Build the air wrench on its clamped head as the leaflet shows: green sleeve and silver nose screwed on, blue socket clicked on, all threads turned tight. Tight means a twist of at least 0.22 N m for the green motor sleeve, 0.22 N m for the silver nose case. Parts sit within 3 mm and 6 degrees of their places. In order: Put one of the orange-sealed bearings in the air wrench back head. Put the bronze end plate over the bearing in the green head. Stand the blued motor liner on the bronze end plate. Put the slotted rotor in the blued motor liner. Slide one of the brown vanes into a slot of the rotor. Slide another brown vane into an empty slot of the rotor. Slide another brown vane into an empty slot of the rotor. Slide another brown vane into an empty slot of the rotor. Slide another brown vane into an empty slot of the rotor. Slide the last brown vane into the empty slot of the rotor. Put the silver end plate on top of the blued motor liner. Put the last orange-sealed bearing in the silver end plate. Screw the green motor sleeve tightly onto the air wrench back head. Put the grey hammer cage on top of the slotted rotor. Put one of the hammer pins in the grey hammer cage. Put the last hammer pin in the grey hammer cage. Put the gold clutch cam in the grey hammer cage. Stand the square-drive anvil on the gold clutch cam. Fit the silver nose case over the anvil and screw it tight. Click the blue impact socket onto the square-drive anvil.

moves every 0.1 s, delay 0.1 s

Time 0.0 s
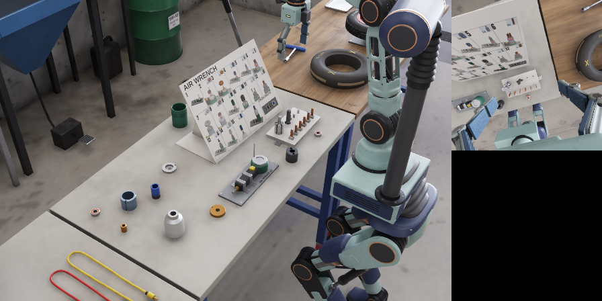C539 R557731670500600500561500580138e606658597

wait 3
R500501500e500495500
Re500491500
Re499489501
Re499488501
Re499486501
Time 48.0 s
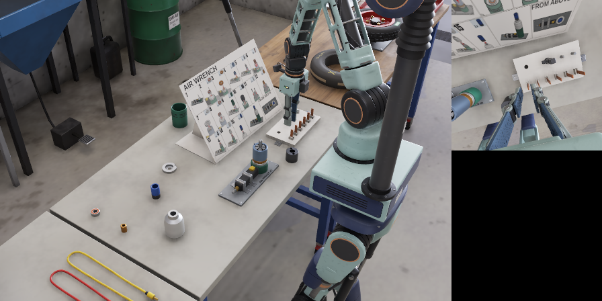C539 R555777632500600500557500582023e566630589

hold
R500500500501500500500
hold
hold
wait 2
R500504500500500500493
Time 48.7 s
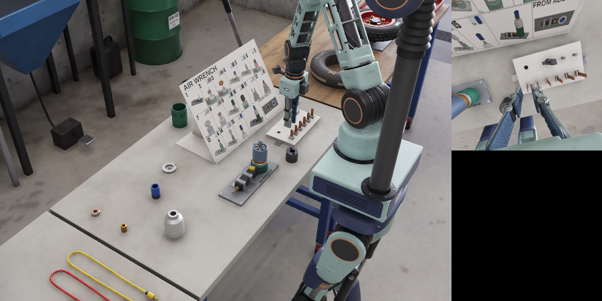C539 R555778632500600500557500582023e566631591

R501508500
R501513501
R500515501
R500513500
R501508500
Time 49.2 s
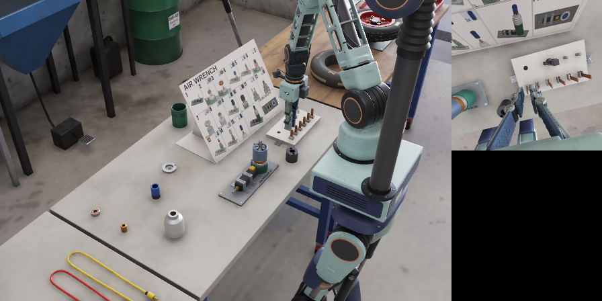C539 R555783632500600500557500582016e565634594

R501503500
hold
hold
R500500500500500500484
hold
hold
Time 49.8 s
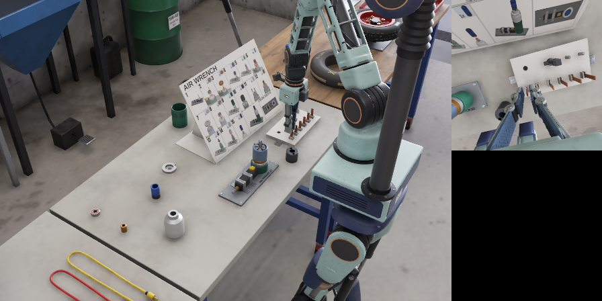C539 R555785632500600500557500582015e565636596

hold
hold
hold
R500496499
R500492499
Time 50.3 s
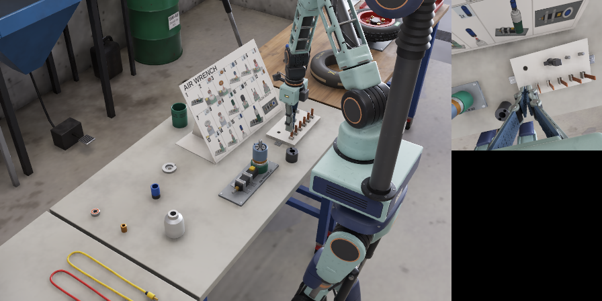C539 R555785632500600500557500582002e565636596

R500489500
R499486500500499500500
R496480496500496500500
R492474489500492500500e500483475
R486471480500482499500e501480468
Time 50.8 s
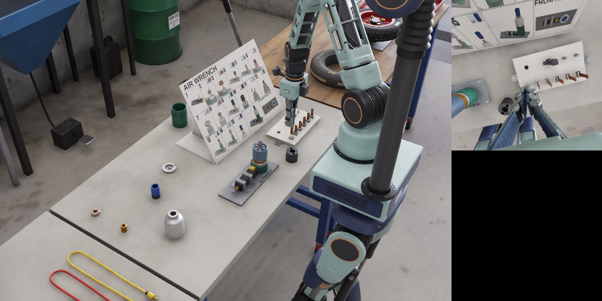C539 R555778631499600501554500584002e566631590

R480471472500472499500e506480467
R477474469500465500500e509482469
R477478469499461500500
R479483470499460499500
R479484471499460500500
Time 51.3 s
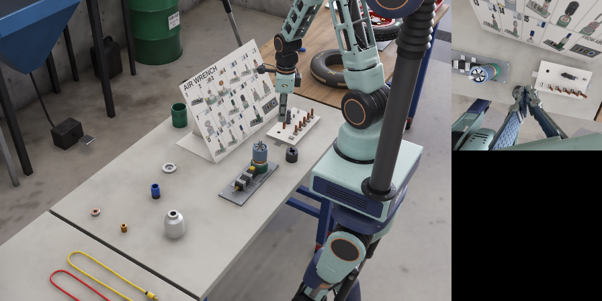C539 R544764617500600501504499600002e569621574

R478485470499460500500
R477485469499461500500
R475485466499462500500
R474485464500466500500
R476489467500475501500
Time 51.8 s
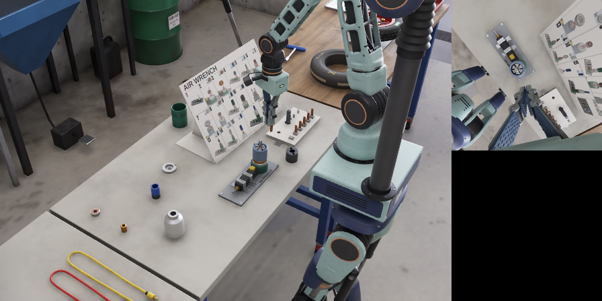C539 R532755600500600500436500577002e573617564

R481494472499486501500
R488499483499494500500
R493503491499498500500
hold
hold
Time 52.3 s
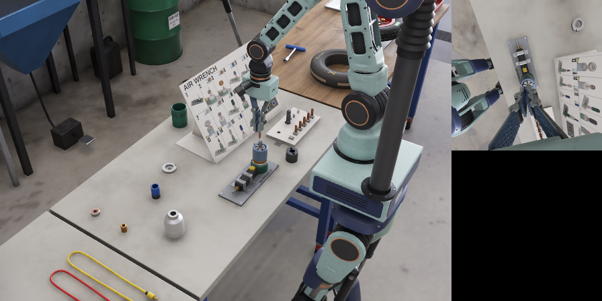C539 R523753588500600500418500557002e573616559

R500500500
hold
hold
hold
hold
R499504500
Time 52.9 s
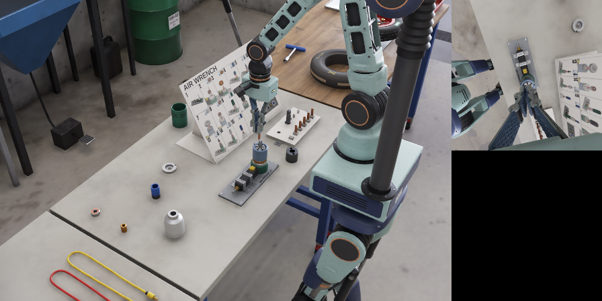C539 R523753588500600500418500557002e573616559

R499509499500501500500
R499516499
R500519499
R500518500
R500514500
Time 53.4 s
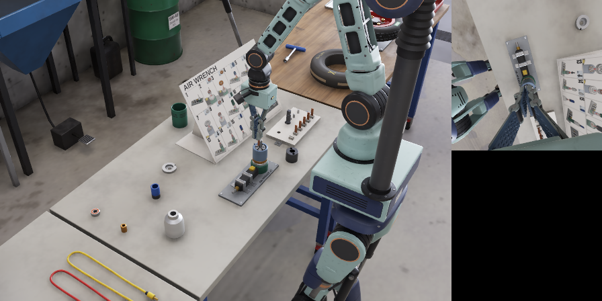C539 R523760587500600500419500558002e568618563

R500511500
R500510500
R500513500
R500516500
R500515500
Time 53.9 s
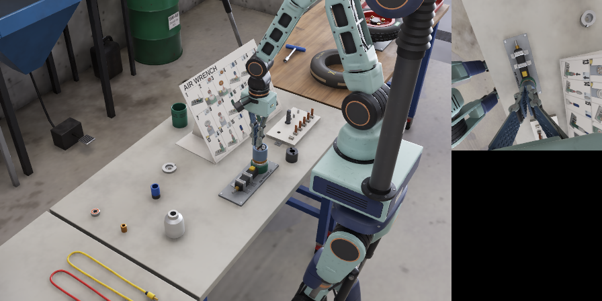C539 R523767587500600500418500558002e563621567

R500512500
hold
R500502500
hold
hold
R500500500500500500510
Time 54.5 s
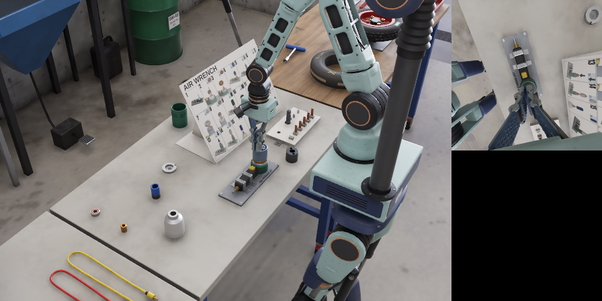C539 R523771587500600500418500558002e559623570

hold
hold
hold
hold
hold
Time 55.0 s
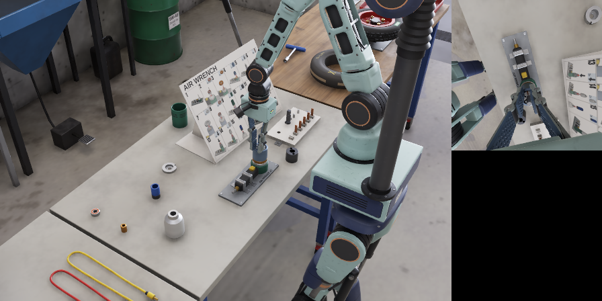C539 R523771587500600500418500558016e559623570

R500494500
R500487500
R500481500
R501479501
R505483507500502500500
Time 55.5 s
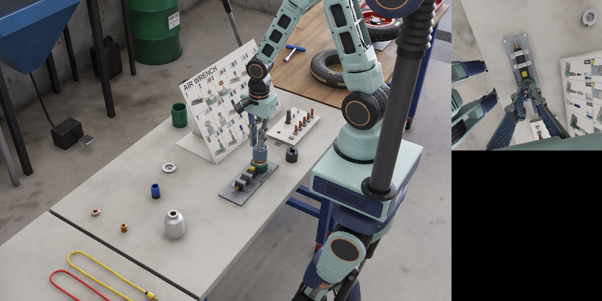C539 R523766587500600500418500558016e563621567

R510488515500505500500
R518494526500512500500
R525499535500521500500
R529503540499531500500
R530505541500538500500
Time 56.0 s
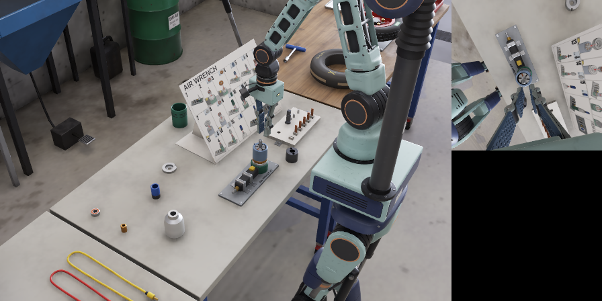C539 R530761598499600500430499572016e570619567

R528506539500541500500
R526507536500542499500
R526509536500542499500
R526510537501542499500
R527513539501540500500
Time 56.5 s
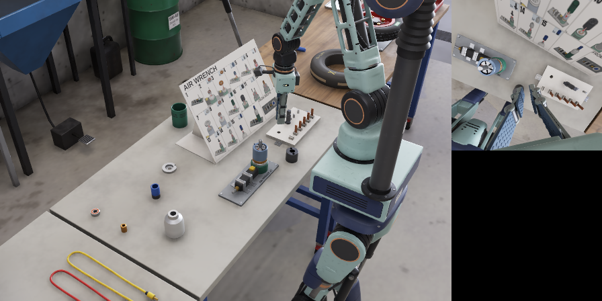C539 R545765619499600499499501600016e570622576

R528517539501537500500
R525521534500527500500
R518523525500517500500
R510520514501509500500
R504515506
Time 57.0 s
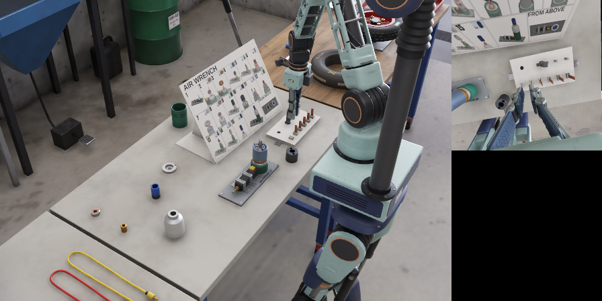C539 R559774637499600499554501584016e569630591

R501507501
hold
hold
R499500500
hold
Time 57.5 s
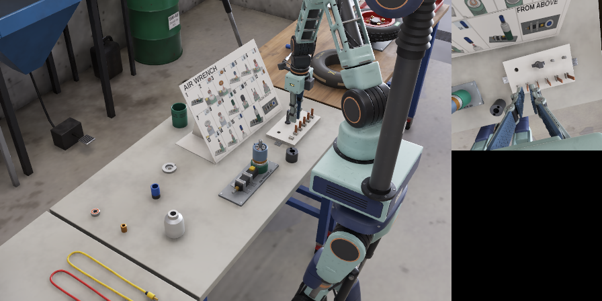C539 R560778639499600500557500582016e568633594

hold
hold
R500504500
R500508500500500499500
R500513500
R500515500
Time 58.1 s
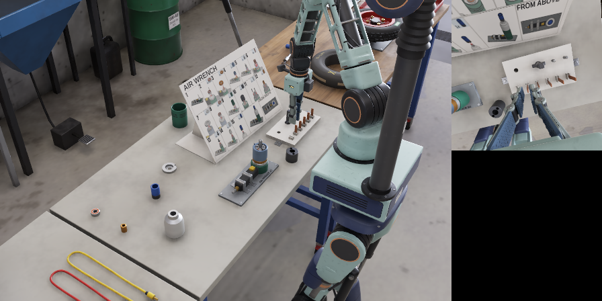C539 R560781639500600500556500583016e568634595

R501513500
R501508500
R500503500
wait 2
R500500500500500500484
hold
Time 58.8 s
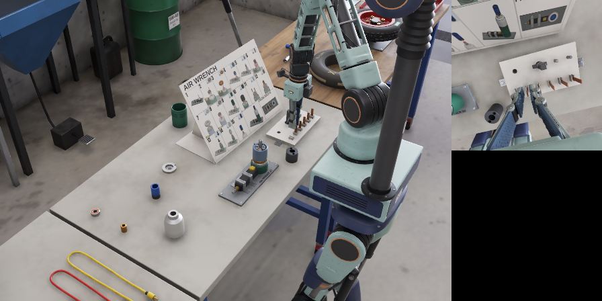C539 R560785639500600501556500583016e567637599

hold
hold
hold
hold
hold
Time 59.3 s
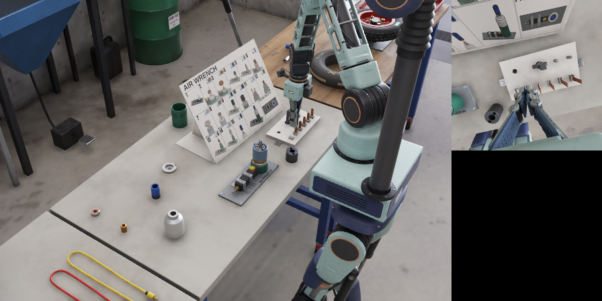C539 R560785639500600501556500583002e567637599

hold
R500496500
R500491500
R500486499
R499483498500498500500
R495477492500491500500
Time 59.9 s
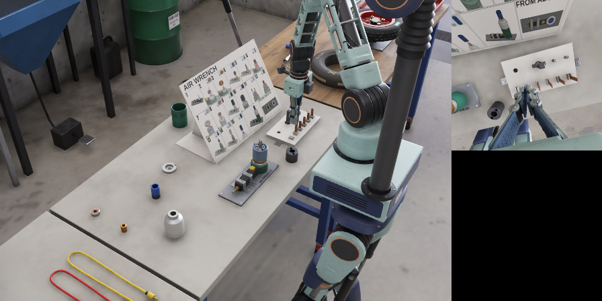C539 R560781638500600501556500583002e567635596

R490472485500483500500
R486473478500473500500
R484477474500465499500e505483473
R484482474499460499500e505486476
R485485474499457500500
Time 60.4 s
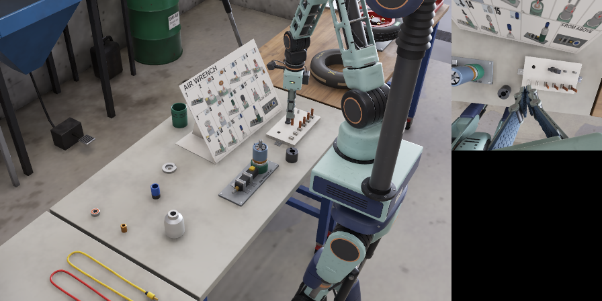C539 R553768628500600501513499599002e571625583

R486487476499457500500
R486488477500456500500
R486489478500456500500
R486490478500457500500
R487491478499457500500
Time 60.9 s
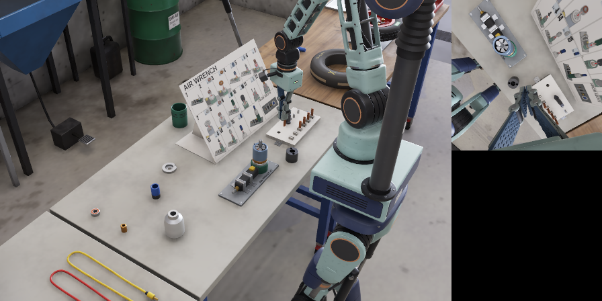C539 R546761615500600501436499577002e575620574

R486490478499457500500
R485490476499457500500
R485490474500457500500
R483490471500457500500
R481490469499460500500
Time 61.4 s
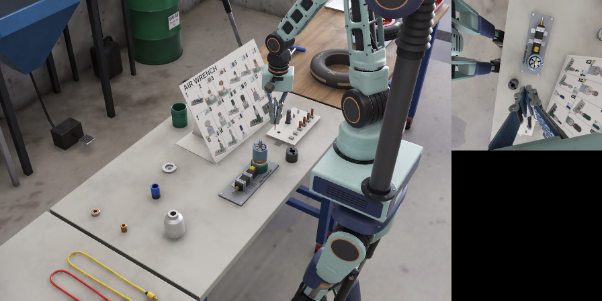C539 R538755602500600501400500506002e578617566

R480491468499467500500
R482494470499477500500
R487499478500487500500
R492504488
R496504495499499501500
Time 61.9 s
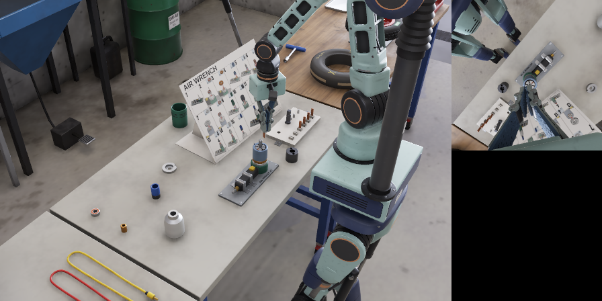C539 R529752588500600501408501461002e579615560

hold
hold
hold
hold
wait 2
R500506500
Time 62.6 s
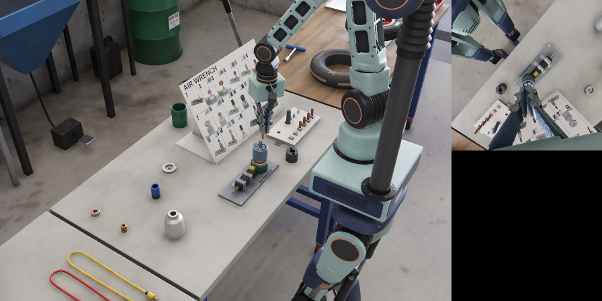C539 R528753587499600501408500461002e578615560

R500513500500501500500
R500520499
R500523499
R500519500
R500513500
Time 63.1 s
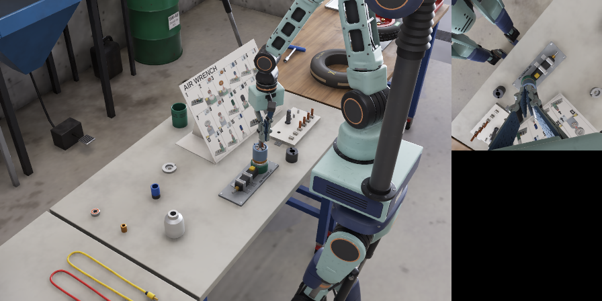C539 R528761587500600500408500461002e573618567

R500513500
R500517500
R500517500
R500513500
R500507500
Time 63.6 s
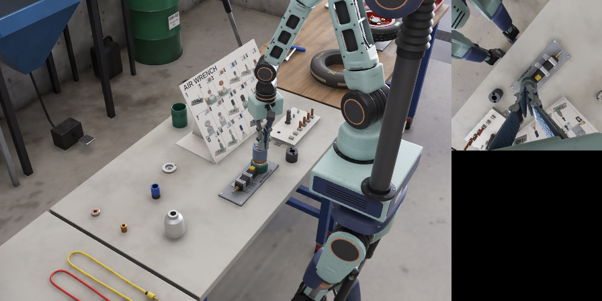C539 R528770587500600500408500461002e567622573

R500503500
hold
hold
R500499500500500500510
hold
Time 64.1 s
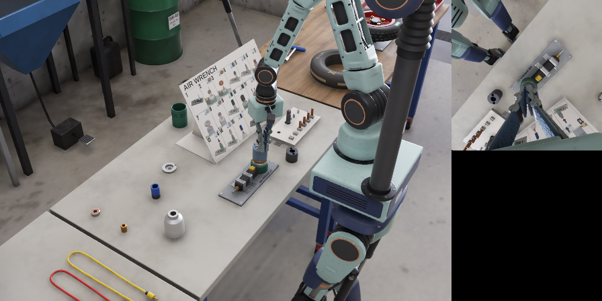C539 R528771587500600501408500461002e565623574

R500500500
hold
hold
hold
R500494500
R500488500
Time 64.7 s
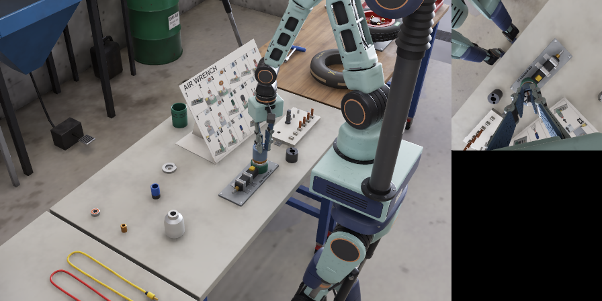C539 R528771587500600501408500461016e565623574

R500481500
R501479502
R504482507500502500500
R509489514500505500500
R515494525499515500500
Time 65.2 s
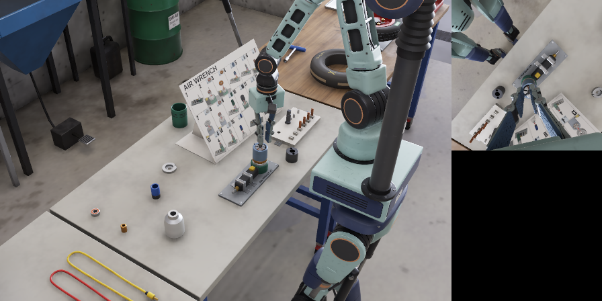C539 R529762588499600501407500462016e573618568

R520498533499525500500
R521501534500533500500
R520503532500539500500
R518503530500541500500
R517503528500542500500
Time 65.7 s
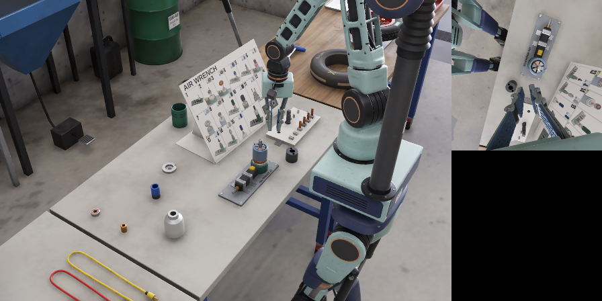C539 R539761604499600500401499511016e577619571

R516504526500542499500
R515504525500541499500
R515504524500541499500
R515504523501541500500
R515505523501541500500
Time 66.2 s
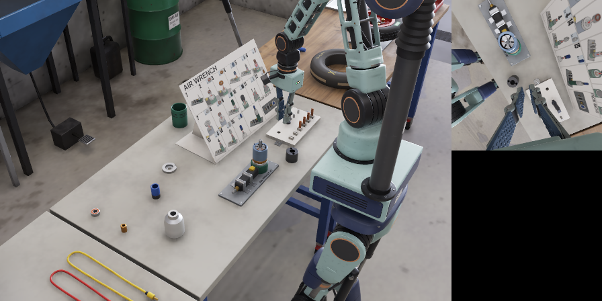C539 R547763618499600500437500578016e576621577

R515506524500541500500
R515507526500542499500
R516508528500542499500e489509514
R518510529500539500500e490512517
R519513531500537500500
